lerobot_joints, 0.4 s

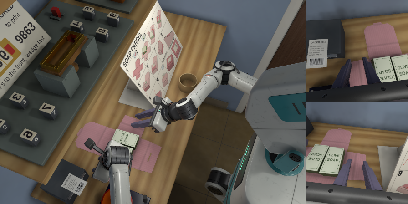R joints 71 26 -70 114 -146 88 70, 564 -37 46, 72 15 -68, 15 -99 -7, 36. L joints 108 40 -106 97 -100 69 67, 598 192 46, 46 -1 -89, 11 -99 7, 36. Torso joints 203. Base. Camera 262 387 980, 26 -48 -84, -89 -46 -1
{"right_j1.pos": 70.9, "right_j2.pos": 26.1, "right_j3.pos": -70.3, "right_j4.pos": 113.6, "right_j5.pos": -145.7, "right_j6.pos": 87.8, "right_j7.pos": 70.3, "right_grip.pos": 28, "left_j1.pos": 108.3, "left_j2.pos": 40.0, "left_j3.pos": -106.1, "left_j4.pos": 96.8, "left_j5.pos": -99.6, "left_j6.pos": 68.6, "left_j7.pos": 67.0, "left_grip.pos": 28, "t1.pos": 203.2, "forward.pos": 0.0, "left.pos": 0.0, "turn_left.pos": 0.0}

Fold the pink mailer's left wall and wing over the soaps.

{"right_j1.pos": 70.6, "right_j2.pos": 27.2, "right_j3.pos": -70.0, "right_j4.pos": 114.1, "right_j5.pos": -145.5, "right_j6.pos": 87.2, "right_j7.pos": 69.9, "right_grip.pos": 28, "left_j1.pos": 108.1, "left_j2.pos": 40.8, "left_j3.pos": -106.1, "left_j4.pos": 97.2, "left_j5.pos": -99.9, "left_j6.pos": 68.6, "left_j7.pos": 66.7, "left_grip.pos": 28, "t1.pos": 203.2, "forward.pos": 0.0, "left.pos": 0.0, "turn_left.pos": 0.0}
